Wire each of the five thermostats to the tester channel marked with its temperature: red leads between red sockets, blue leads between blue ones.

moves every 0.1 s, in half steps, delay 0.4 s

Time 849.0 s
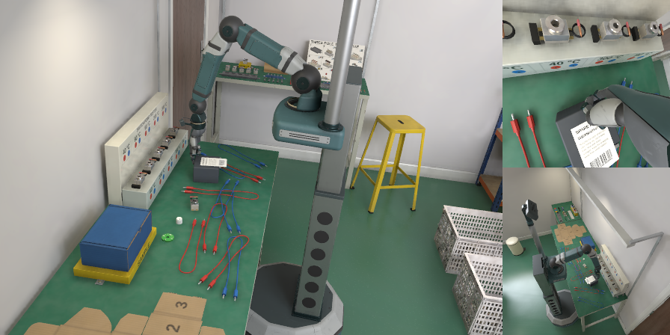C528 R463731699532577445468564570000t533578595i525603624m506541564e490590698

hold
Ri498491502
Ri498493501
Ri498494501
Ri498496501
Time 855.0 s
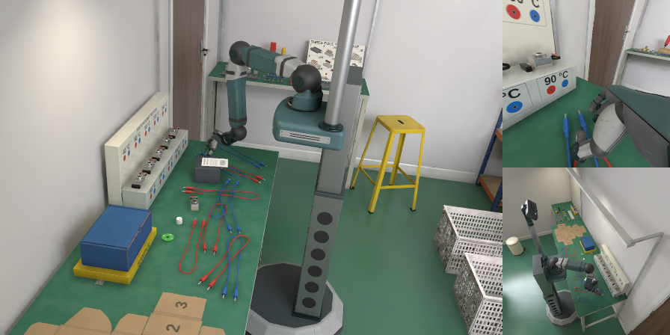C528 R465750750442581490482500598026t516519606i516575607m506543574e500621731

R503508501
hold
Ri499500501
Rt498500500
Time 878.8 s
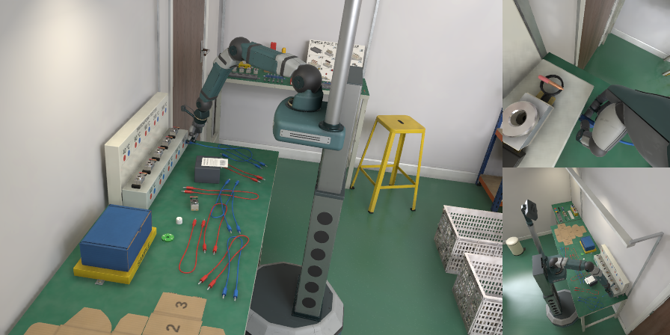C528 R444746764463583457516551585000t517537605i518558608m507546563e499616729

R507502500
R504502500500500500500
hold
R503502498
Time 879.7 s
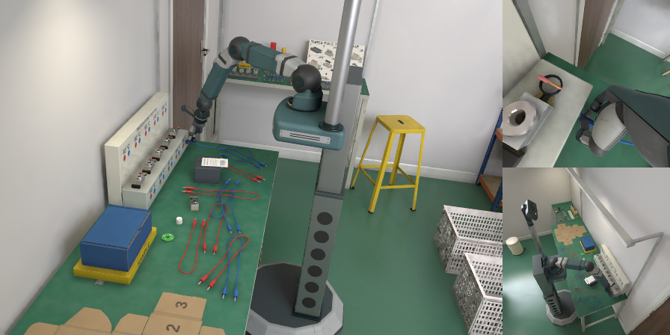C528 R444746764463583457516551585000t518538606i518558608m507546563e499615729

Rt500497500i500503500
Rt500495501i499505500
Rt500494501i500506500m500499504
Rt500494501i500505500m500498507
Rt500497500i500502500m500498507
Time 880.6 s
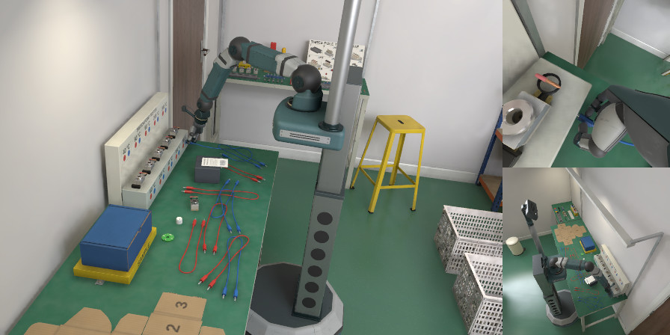C528 R445747764464583457516551585008t518531607i518564608m507544566e500616729

R526506496504492500500m500500501
R518502498
hold
hold
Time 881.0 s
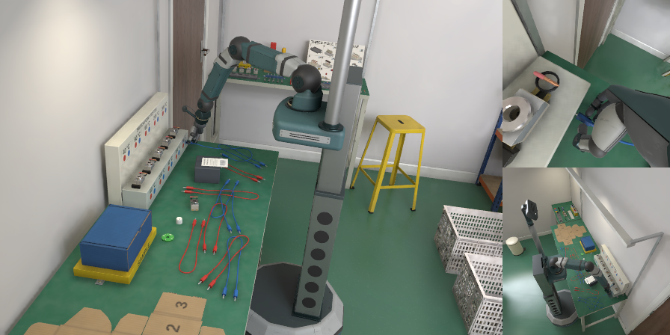C528 R446747764464583457515550585009t518530607i518564608m507543573e500615729

hold
Rt499505499i500495500
hold
hold
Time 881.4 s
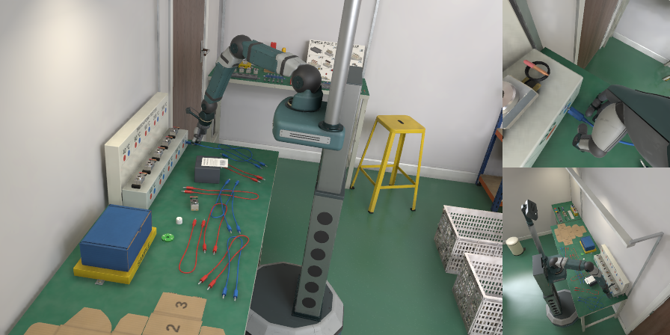C528 R450748763466584458512549587009t518530607i518564608m507543574e501614730

Rt500502500i501495500
Ri500495500
Rt500501500
Rt500502500i500495500
Rt500503500i500495500
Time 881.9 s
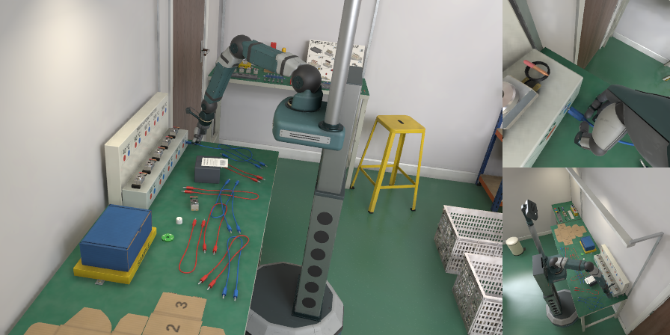C528 R450748763466584458512549587002t517534606i518559608m507543574e501614730

Rt500499500i500498500
Rt501507497i501493496m500500499
Rt502513493i503488492m500500497
Rt502517490i503485489
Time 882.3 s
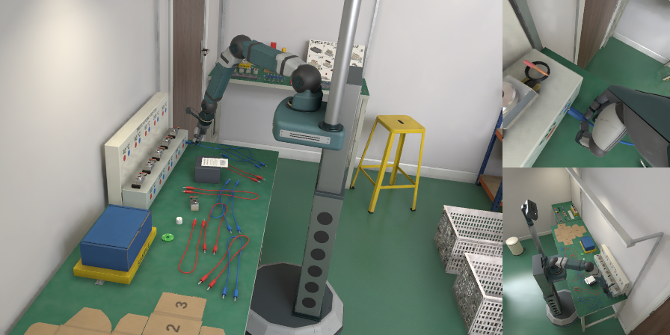C528 R450748763466584458512549587000t517535606i519555608m507543574e501614730

R497500499m500500497
R488500500501498502500t502516491i503485490m500500497
R481498500t502516491i503485490m500500497
R473496502i503484489m500500497
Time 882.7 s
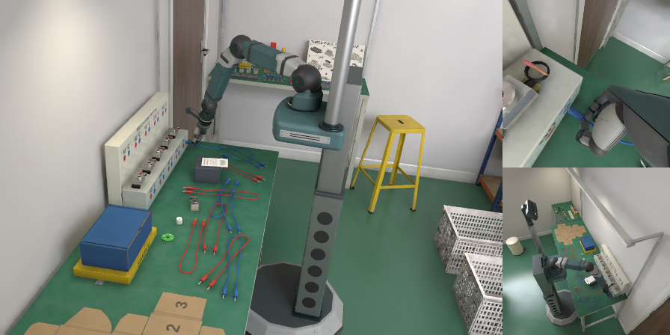C528 R450748763466584458512549587000t518537606i519552608m507543572e501614730

R472496503500496500500m500500497
R473496505m500500497
R476498503m500500497
hold
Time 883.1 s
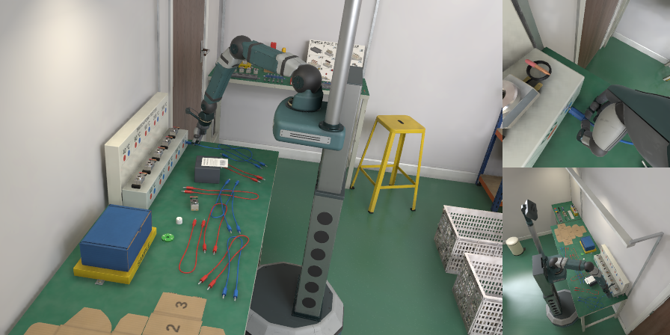C528 R450748763466584457511549587000t517538605i519553608m507544569e501615730

R482498502m500501498
R487498501
R489500502503498501500
R494500501
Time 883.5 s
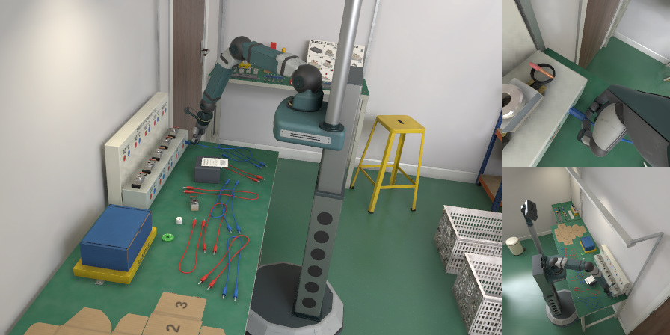C528 R448748763466584457511549586000t516539604i519553608m507544565e500615730

R498500501500500500500
hold
hold
Rm500501499
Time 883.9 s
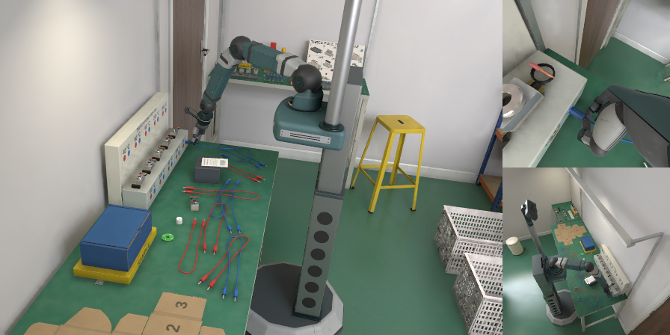C528 R448748763466584458511549587000t516539604i519553608m507545564e500615730

R496500500t503512493i503487491m500500501
Rt501501500i500499496m499499505
Rt501491501i499511499m499498510
Rt500488502i498513500
Rt500487503i498513501
Rt500494501i499507501m500500502
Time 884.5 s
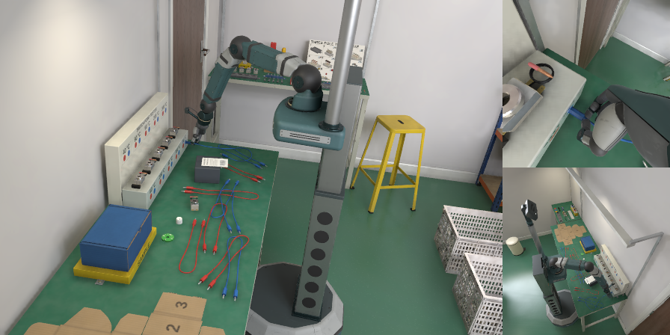C528 R449748763466584458512549587000t517539605i519553608m507545564e500615730

Ri500502500m500501502
Rt500501499i500499500
R502500499
R506500499
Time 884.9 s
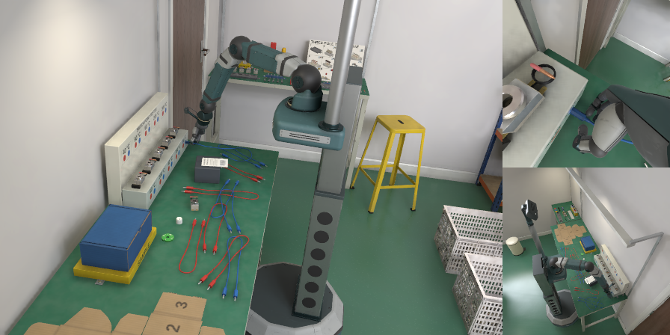C528 R448748763466584458511549587013t517527607i517567608m506543573e500615730

R506500499
R504500500
hold
hold
R509486506500502500500t500497500i500503500
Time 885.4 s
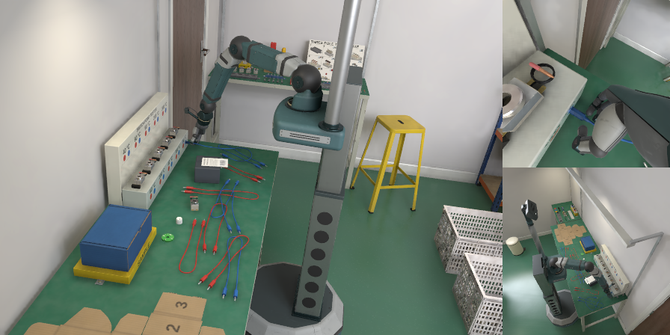C528 R449748763466584457511549587014t517527606i517567608m506544574e500615730

R519470512500504500500t500496500i500504500
R527454509501506502500
R532446502
R542434493505502504500
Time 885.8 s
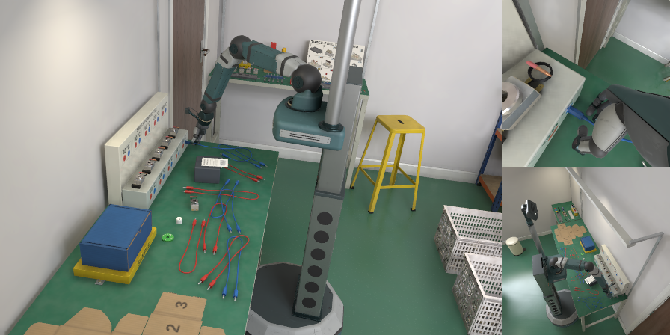C528 R449748763466584458511549587014t517527606i517567608m506544574e500614730

R559432485512500509500
R588460467525496517500
R615496450536492525500
R629518439547492527500
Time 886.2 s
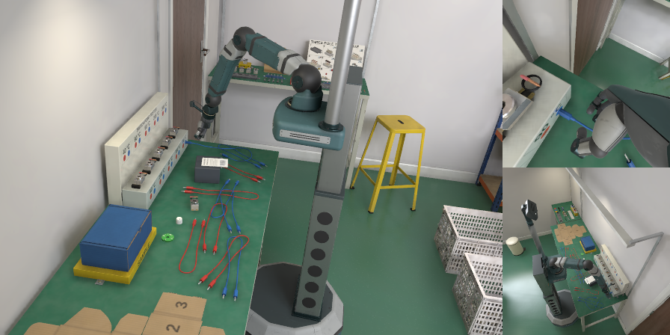C528 R455738765464584460514548587019t517523606i517571608m506544575e503606731

R628524437550494528500
R615530443546498521500
R595538453536500516500
R558552471522502510500
